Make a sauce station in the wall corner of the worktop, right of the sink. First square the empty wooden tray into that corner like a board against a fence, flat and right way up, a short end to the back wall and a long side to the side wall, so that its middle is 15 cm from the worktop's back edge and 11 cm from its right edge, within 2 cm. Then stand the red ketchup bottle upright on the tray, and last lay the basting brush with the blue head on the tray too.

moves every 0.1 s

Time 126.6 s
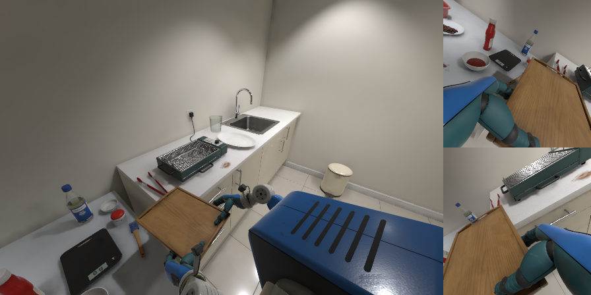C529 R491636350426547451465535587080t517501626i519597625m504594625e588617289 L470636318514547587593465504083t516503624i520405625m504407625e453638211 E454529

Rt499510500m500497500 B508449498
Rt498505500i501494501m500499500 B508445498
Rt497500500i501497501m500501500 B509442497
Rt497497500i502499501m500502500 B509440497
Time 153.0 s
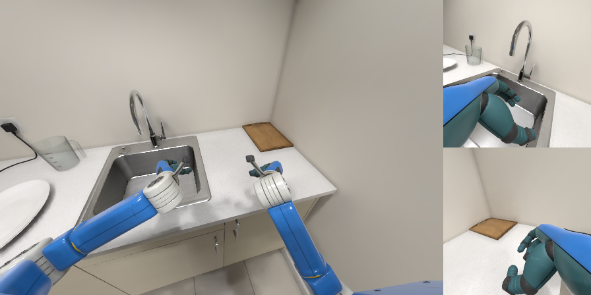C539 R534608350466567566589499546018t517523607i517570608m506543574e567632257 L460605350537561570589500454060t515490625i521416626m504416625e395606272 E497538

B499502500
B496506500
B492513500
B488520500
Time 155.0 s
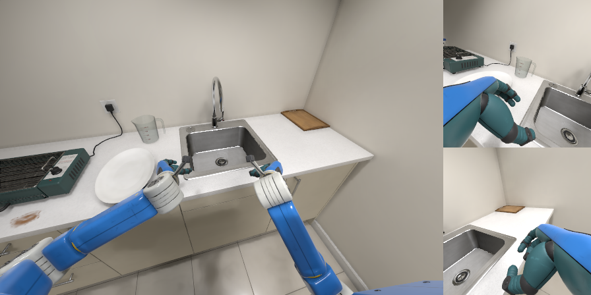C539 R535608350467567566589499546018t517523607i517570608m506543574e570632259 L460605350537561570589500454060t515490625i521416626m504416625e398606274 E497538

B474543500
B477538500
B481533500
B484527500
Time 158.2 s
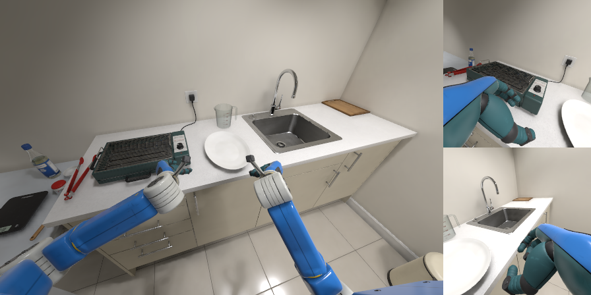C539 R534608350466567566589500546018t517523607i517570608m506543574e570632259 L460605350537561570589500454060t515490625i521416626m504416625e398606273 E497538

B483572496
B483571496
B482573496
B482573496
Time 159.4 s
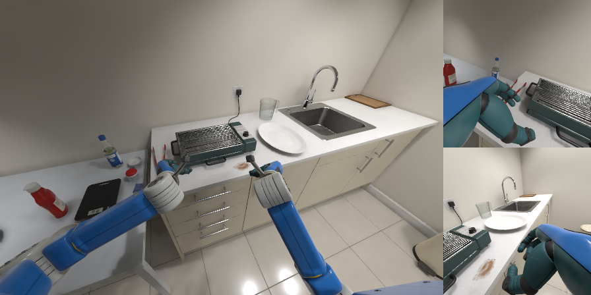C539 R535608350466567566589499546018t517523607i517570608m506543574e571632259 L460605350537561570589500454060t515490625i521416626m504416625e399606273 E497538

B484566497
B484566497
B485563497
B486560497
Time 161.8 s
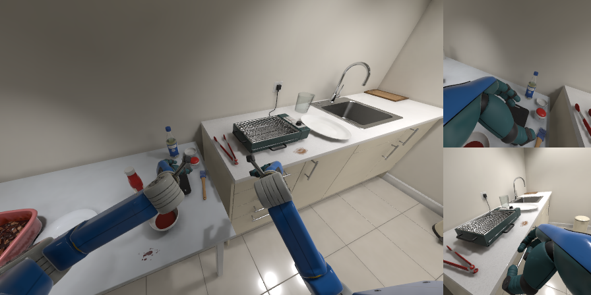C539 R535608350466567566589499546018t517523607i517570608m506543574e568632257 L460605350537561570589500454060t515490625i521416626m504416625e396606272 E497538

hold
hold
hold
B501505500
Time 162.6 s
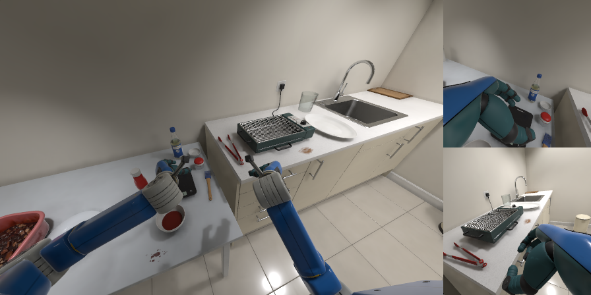C539 R532608350466567566589500546018t517523607i517570608m506543574e566632258 L458605350536561570589501454060t515490625i521416626m504416625e393606271 E497538

B507555499
B508560498
B508563498
B508564498
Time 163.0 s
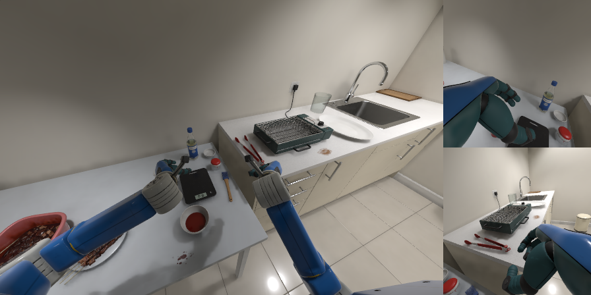C539 R534608350466567566589499546018t517523607i517570608m506543574e570632257 L459605350537561570589500454060t515490625i521416626m504416625e398606271 E497538

B508562499
B507557499
B506552499
B506545499
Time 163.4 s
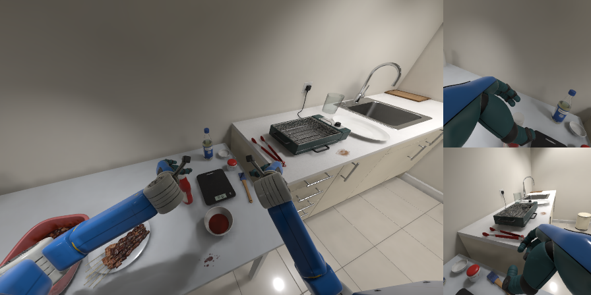C539 R535608350467567566589499546018t517523607i517570608m506543574e568632257 L460605350537561570589500454060t515490625i521416626m504416625e396606272 E497538

B505534499
B503524499
B501512500
hold
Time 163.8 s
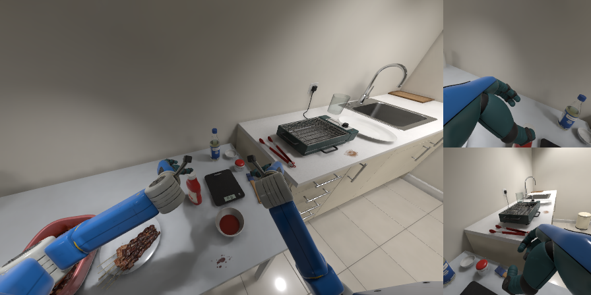C539 R536608350467567566589499546018t517523607i517570608m506543574e571632257 L462605350537561570589499453060t515490625i521416626m504416625e399606272 E497538

hold
hold
hold
hold
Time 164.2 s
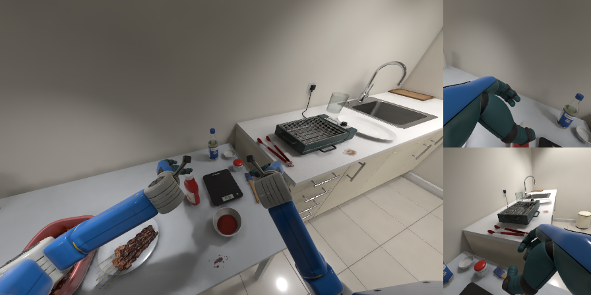C539 R535608350466567566589500546018t517523607i517570608m506543574e566632257 L460605350537561570589500454060t515490625i521416626m504416625e394606272 E497538

hold
hold
hold
hold
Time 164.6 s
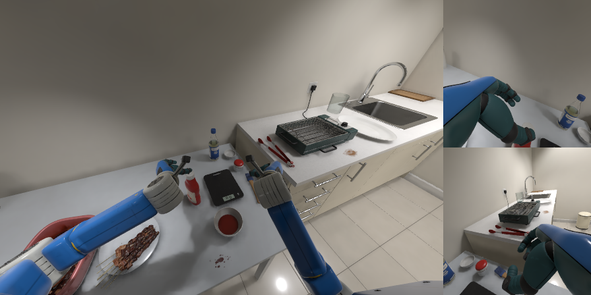C539 R534608350466567566589499546018t517523607i517570608m506543574e567632258 L460605350537561570589500454060t515490625i521416626m504416625e395606272 E497538

R502501500 L501499499
R503511505499502500500 L499502498
R505523512497504499500 L496505497501501500500
R507534517496506499500 L494507496501502500500
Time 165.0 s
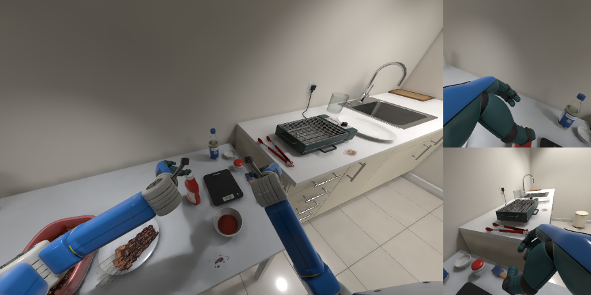C539 R536614353469569566591500542018t517523607i517570608m506543574e566632257 L459607350537561570588500453060t515490625i521416626m504416625e394606270 E497538

R508540520495507499500e497500500 L492508496501503499500
R508543521495508498500e497500503 L491510496501503499500
R508542522496508498500e501497509 L491511495501503499500
R508542522496508499500e505495514 L492511495501503500500
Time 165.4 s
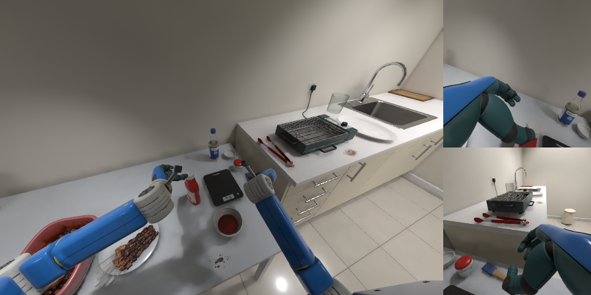C539 R539630361477573564594500534018t517523607i517570608m506543574e566632258 L456611349541559569586500450060t515490625i521416626m504416625e389606264 E497538

R510543522495508499500e503494516 L492511495501503500500
R510543521495508499500e496495515 L493511495501502500500
R508543521495507498500e492495516 L493509495501502499500
R507541521495507498500e497491522 L494507496501502499500
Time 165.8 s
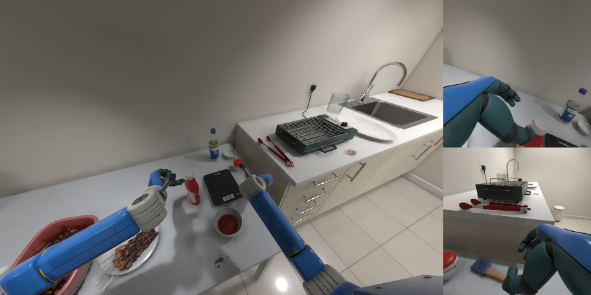C539 R543651371486579560598500522018t517523607i517570608m506543574e565630264 L452616347544558569584500446060t515490625i521416626m504416625e385605258 E497538

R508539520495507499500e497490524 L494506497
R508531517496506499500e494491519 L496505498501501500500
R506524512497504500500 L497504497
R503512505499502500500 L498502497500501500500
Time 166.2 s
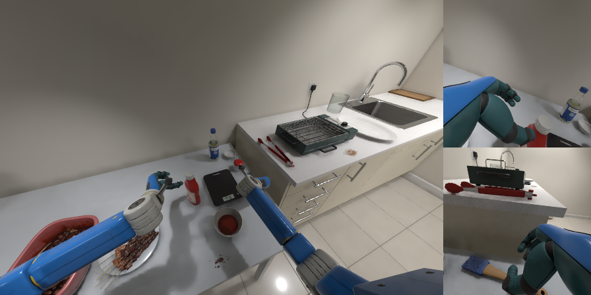C539 R546664378491582557599500514018t517523607i517570608m506543574e563627271 L450618346545558568584500445060t515490625i521416626m504416625e382605254 E497538

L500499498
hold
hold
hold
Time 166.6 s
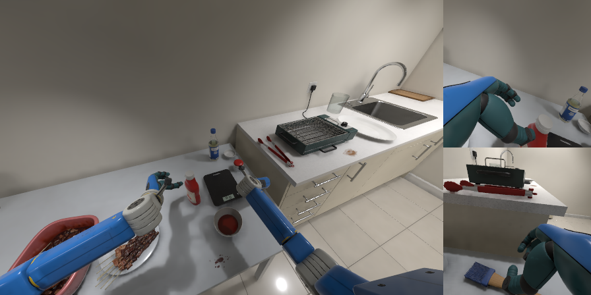C539 R546664378492582557599500514018t517523607i517570608m506543574e563626272 L451618346545558568583500445060t515490625i521416626m504416625e382604253 E497538

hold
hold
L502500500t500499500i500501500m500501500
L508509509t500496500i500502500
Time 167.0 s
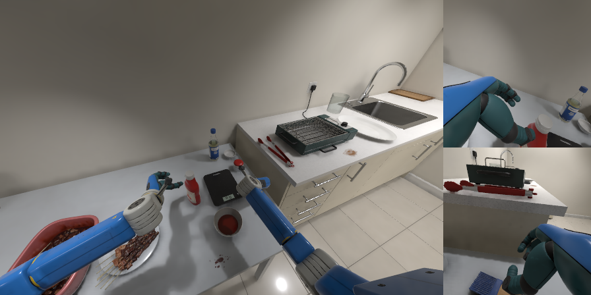C539 R546664378492582557599500514018t517523607i517570608m506543574e563626272 L451619347545557568583500445059t515490625i521416626m504416625e382605254 E497538

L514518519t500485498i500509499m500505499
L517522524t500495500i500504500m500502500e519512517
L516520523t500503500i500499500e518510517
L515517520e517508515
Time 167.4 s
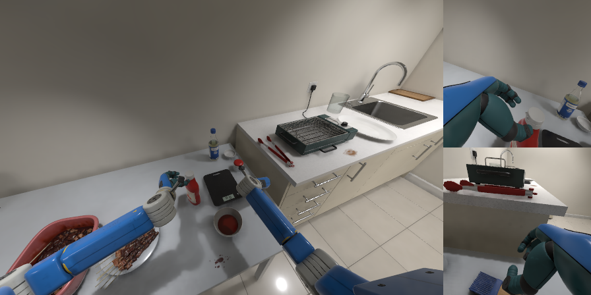C539 R546664378492582557599500514018t517523607i517570608m506543574e563626272 L457628356545558568583500445051t515485624i521420625m504419625e389609259 E497538

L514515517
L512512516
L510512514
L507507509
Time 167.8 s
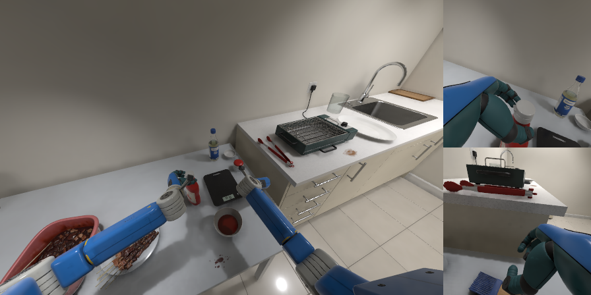C539 R546664378492582557599500514018t517523607i517570608m506543574e563626272 L462634363545558568583500445054t515487624i521419625m504418625e396612264 E497538

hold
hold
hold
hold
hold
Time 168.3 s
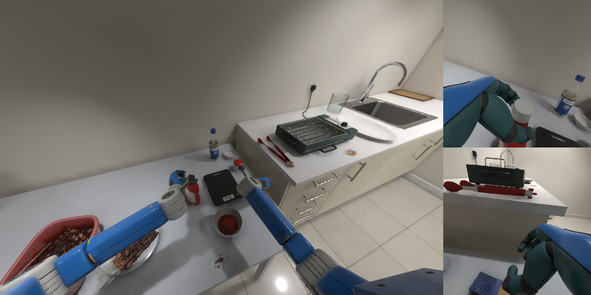C539 R546664378492582557599500514018t517523607i517570608m506543574e563626272 L462634363545558568583500445054t515487624i521419625m504418625e397613265 E497538

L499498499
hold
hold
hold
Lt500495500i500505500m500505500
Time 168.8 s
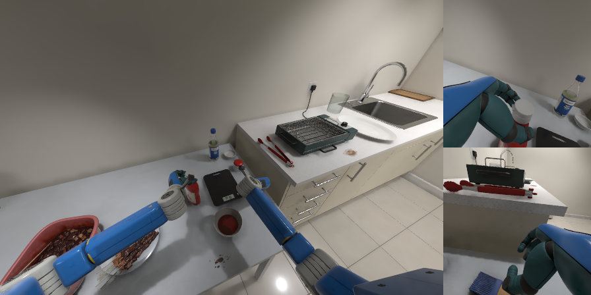C539 R546664378492582557599500514018t517523607i517570608m506543574e563626272 L462634363545558568583500445054t515487624i521419625m504419625e397613264 E497538

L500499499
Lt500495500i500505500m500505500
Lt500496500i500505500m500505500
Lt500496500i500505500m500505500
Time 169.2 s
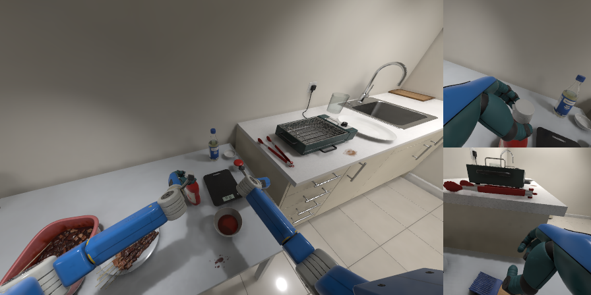C539 R546664378492582557599500514018t517523607i517570608m506543574e563626272 L462634363545558568583500445041t515481624i521426625m504426625e396613264 E497538

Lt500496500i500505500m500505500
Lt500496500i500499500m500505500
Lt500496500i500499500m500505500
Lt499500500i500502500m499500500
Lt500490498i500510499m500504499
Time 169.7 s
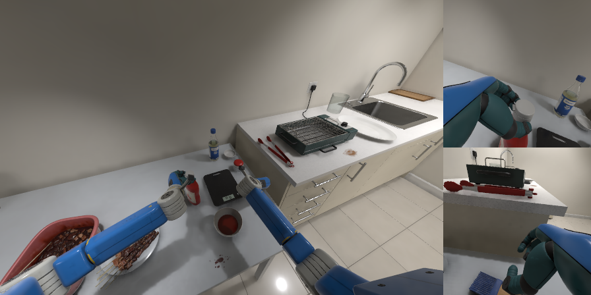C539 R546664378492582557599500514018t517523607i517570608m506543574e563626272 L461634363545558568583500445036t515478625i521427626m504429626e396613264 E497538

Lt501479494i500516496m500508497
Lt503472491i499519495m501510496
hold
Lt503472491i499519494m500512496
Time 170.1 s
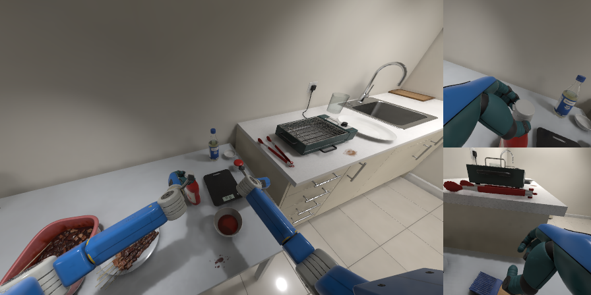C539 R546664378492582557599500514018t517523607i517570608m506543574e563626272 L462634363545558568583500445032t515476624i521429625m505430625e397613264 E497538

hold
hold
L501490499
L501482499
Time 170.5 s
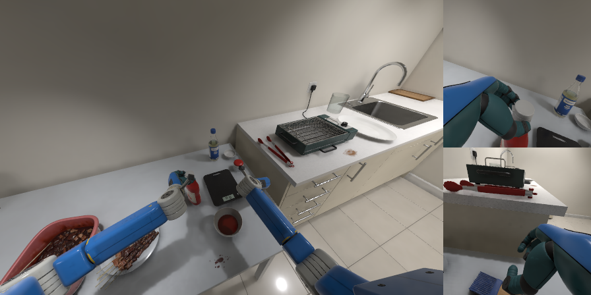C539 R546664378492582557599500514018t517523607i517570608m506543574e563626272 L462633363545558568583500445032t514477624i521429625m504431625e397612264 E497538

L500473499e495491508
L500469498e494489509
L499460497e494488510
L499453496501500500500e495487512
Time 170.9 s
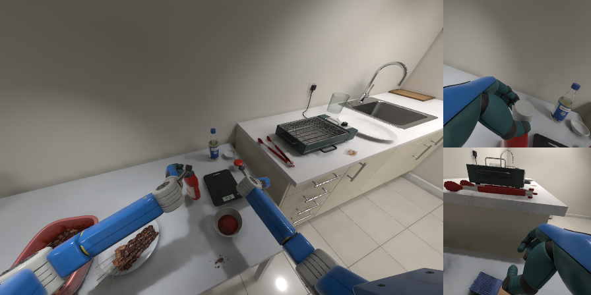C539 R546664378492582557599500514018t517523607i517570608m506543574e563626271 L461620362545558568583500445032t514477624i521429625m504431625e395609267 E497538

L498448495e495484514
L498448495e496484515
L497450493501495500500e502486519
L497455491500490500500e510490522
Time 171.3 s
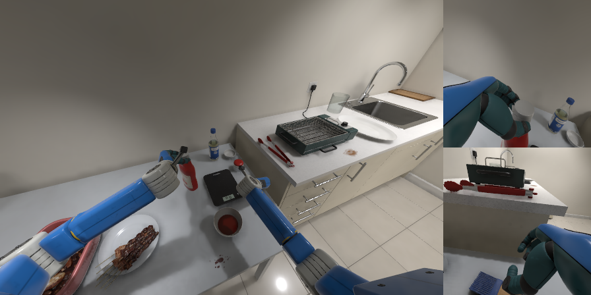C539 R546664378492582557599500514018t517523607i517570608m506543574e563626271 L460600361542557570586500448032t514477624i521429625m504431625e394603273 E497538

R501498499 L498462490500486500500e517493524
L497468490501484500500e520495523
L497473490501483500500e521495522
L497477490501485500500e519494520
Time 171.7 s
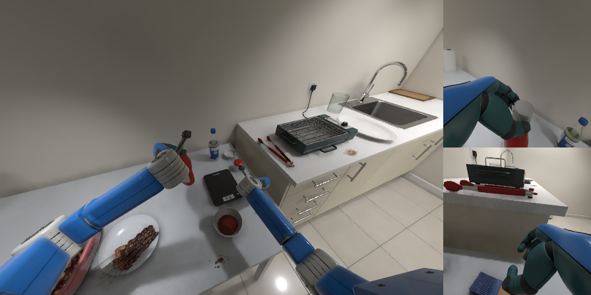C539 R546664378492582557599500514018t517523607i517570608m506543574e563627271 L458589357526557578595500468032t514477624i521429625m504431625e401600282 E497538

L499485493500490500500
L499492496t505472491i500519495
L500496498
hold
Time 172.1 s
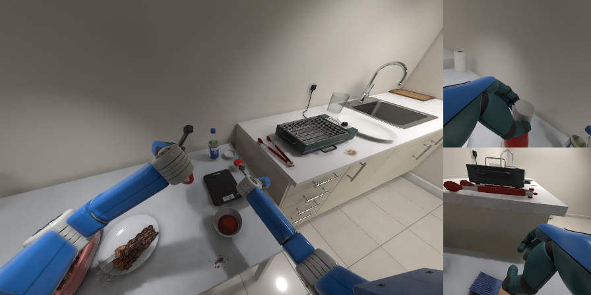C539 R546664378492582557599500514018t517523607i517570608m506543574e563626271 L457587357522557579596500474032t515477624i521429626m504431625e404599286 E497538

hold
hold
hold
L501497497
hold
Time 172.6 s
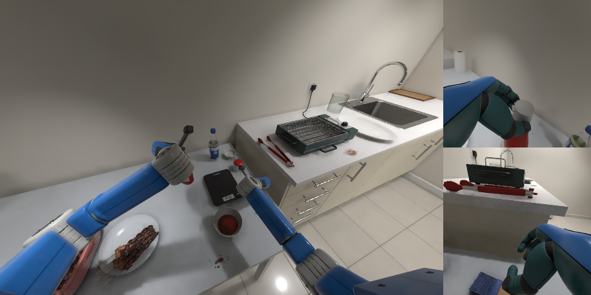C539 R546664378492582557599500514018t517523607i517570608m506543574e563626271 L457587356521557579596500474032t515477624i521429626m504431625e404599286 E497538

hold
hold
R494506490e501501497
R489513481500499500500e506502494
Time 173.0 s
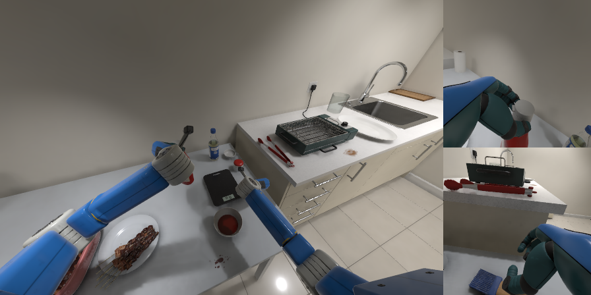C539 R544666375491582557599500514018t517523607i517570608m506543574e563627271 L457587356522557579596500474032t515477624i521429626m504431625e404599286 E497538

R486518474e505505489
R486519475500498500500
R489518480
R493516488
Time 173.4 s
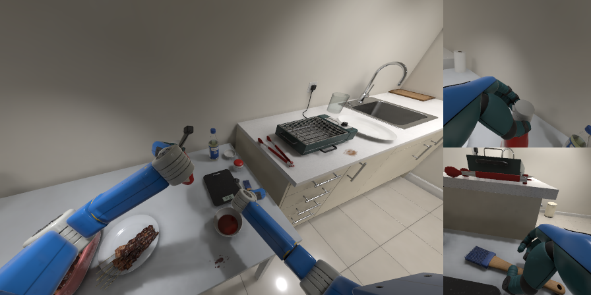C539 R540673368491582557599500516018t517523607i517570608m506543574e564629266 L457587356522557579596500474032t515477624i521429626m504431625e404599286 E497538

R497516494
R499515497
R501509498 L501497498
R501502499
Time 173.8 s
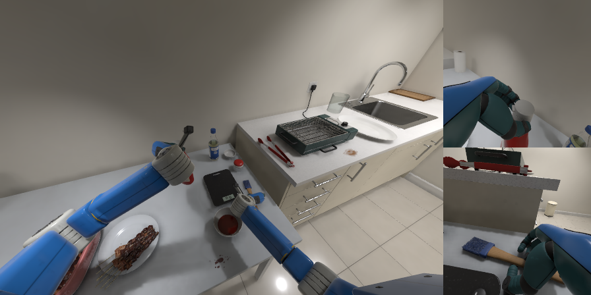C539 R539679366491582556599500516018t517523607i517570608m506543574e562630264 L457587356522557579596500474032t515477624i521429626m504431625e404599286 E497538

hold
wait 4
R500497498
hold
hold
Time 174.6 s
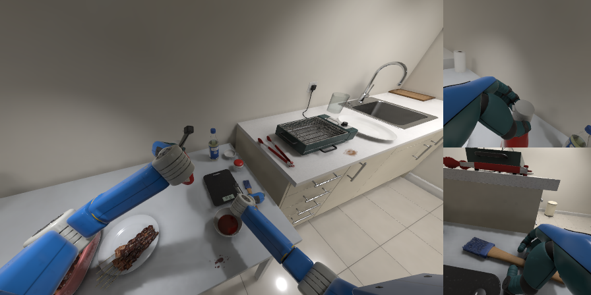C539 R539679366490582557599500516018t517523607i517570608m506543574e562630264 L457587356522557579596500474032t515477624i521429626m504431625e404599286 E497538

hold
R500500499
R500501499
R500502499
R501502499
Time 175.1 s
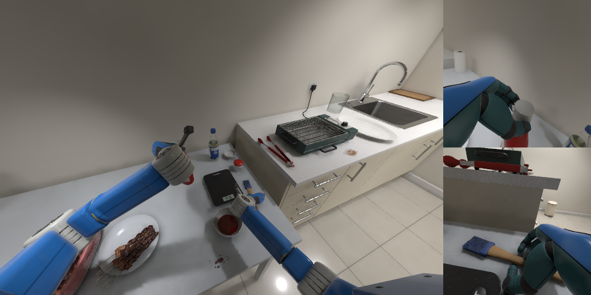C539 R539680366491582556599500517018t517523607i517570608m506543574e562630264 L457587356522557579596500474032t515477624i521429626m504431625e404599286 E497538

R501503499
R501503499
R501503498
R500498498 Lt506472491m500510497
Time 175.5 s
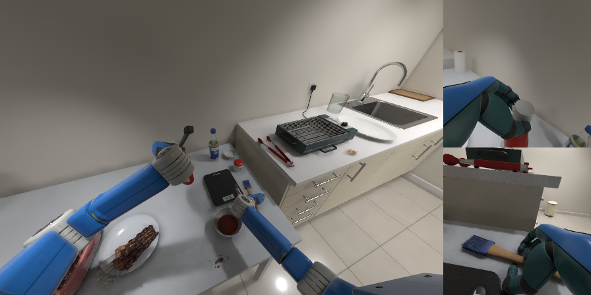C539 R539681367491582557599500517018t517523607i517570608m506543573e562630265 L457587357522557579596500474032t515477624i521429626m504431625e404599286 E497538

hold
R500498499
hold
hold
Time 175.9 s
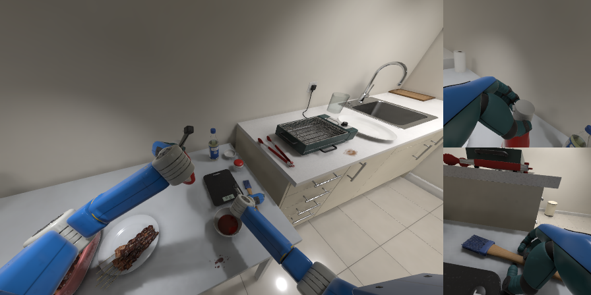C539 R539681366491582556599500517018t517523607i517570608m506543574e562630265 L457587357522557579596500474032t517477624i521429626m504432625e404599286 E497538

Rm500501501
Rt500505500i500495500 Lt503471491
hold
Ri500495500
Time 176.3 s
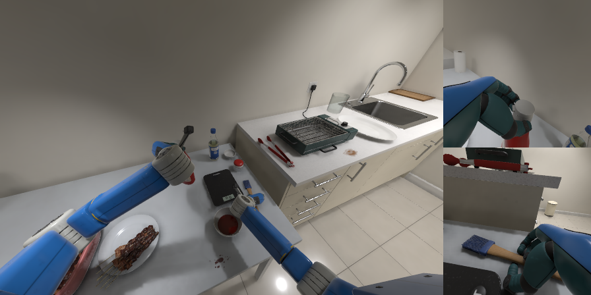C539 R539681367491582556599500516013t517527607i517567608m506544574e562630265 L457587357522557579596500474032t516477624i521429626m504431625e404599286 E497538

Ri501495500
Rt501501500i501495500
Rt501502500i501495500
Rt501503500i500500499
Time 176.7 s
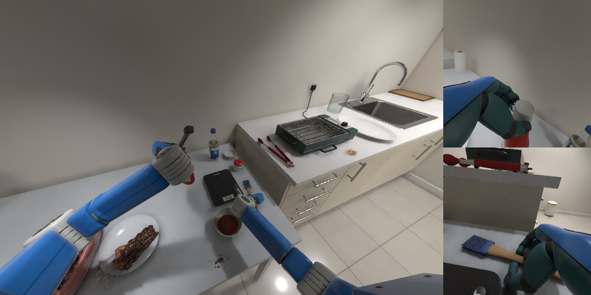C539 R539681367491582556599500516008t518529607i518562608m506544574e562630265 L457587357522557579596500474032t516477624i521429626m504431625e404599286 E497538

Rt500504500i500501500
Rt500504500
Rt500504499
Rm500499500
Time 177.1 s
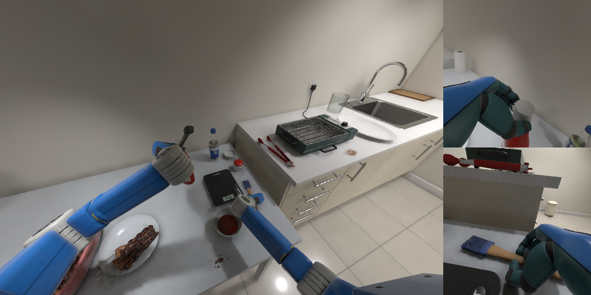C539 R539681367490582556599500516004t518534606i518563608m506544575e562630265 L457587357522557579596500474032t516477624i521429626m504431625e404599286 E497538

Rt500502500
Rt500498499i500499499
R500499499t500500498i500496498m500500498
Rt500501498m500500497
R500499499m500500497
R500499499t500503500i501496499m500500497
Rt500502500i500498499m500500497 Lt503472491
Ri500497499m500500497
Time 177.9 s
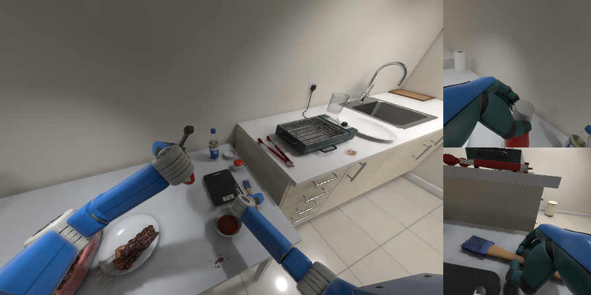C539 R539681367491582557599500516003t518534605i518561607m506544570e562630265 L457587357522557579596500474032t516477624i521429626m504431625e404599286 E497538

Rt500503499m500500497
Ri501496499m500500497
R500500499t500504498i501495498m500500497
Rt500505498i501494498m500500497
hold
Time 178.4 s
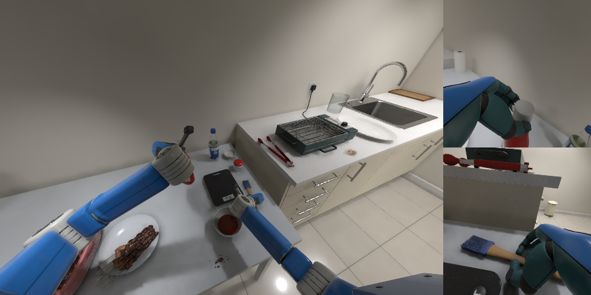C539 R539681367491582557599500516003t518534606i518561607m506544565e562630265 L457587357522557579596500474032t515477624i521429626m504431625e404599286 E497538

Rm500501498
hold
Rm500501499
R500499499
R500495499
R500489499e506497505
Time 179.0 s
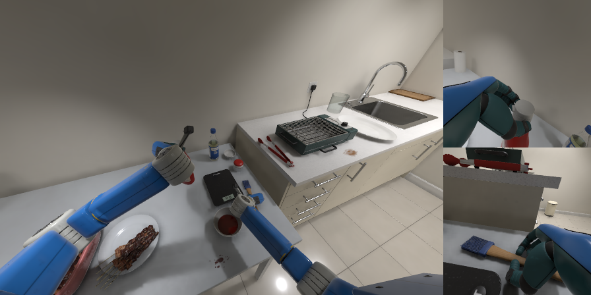C539 R538680366490582556599500517004t518534606i518561608m506545563e562630265 L457587357522557579596500474032t515477624i521429626m504431625e404599286 E497538

R501484499
R501481499t500503499i500497499
R500478499m500500501
R500471499m500500502
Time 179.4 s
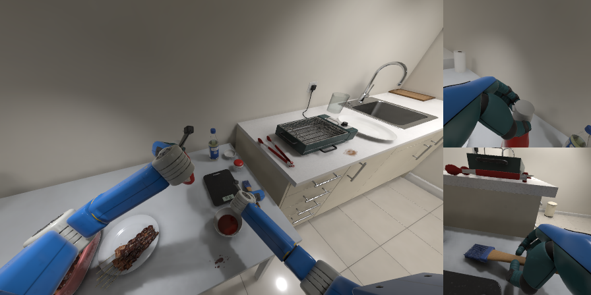C539 R539673367490582556599500516004t518534606i518561608m506545563e564629265 L457587356522557579596500474032t515477624i521429626m504431625e404599286 E497538

R500460497500499499500
R499450494500498499500m500499502e508497504
R496444490500495500500e513497503
R494443485500491500500i501496498e515497501
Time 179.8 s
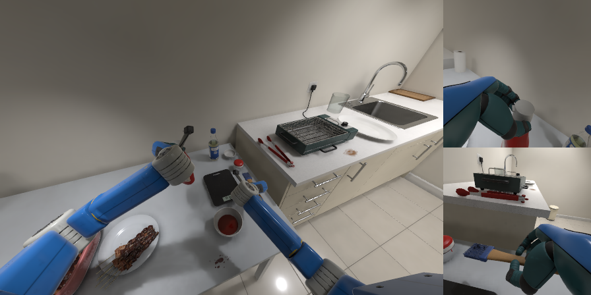C539 R538656365489582556598500520003t518534606i518561608m506544565e568628266 L457587356522557579596500474032t515477624i521429626m504431625e404599286 E497538

R492444480500488500500t501504498m500501499e515497499
R490445477500487500500t501505497i501495497m500501498e514496500
R489447475500486500500t501506497e514496502
R488448474500484500500i501494497e513495503
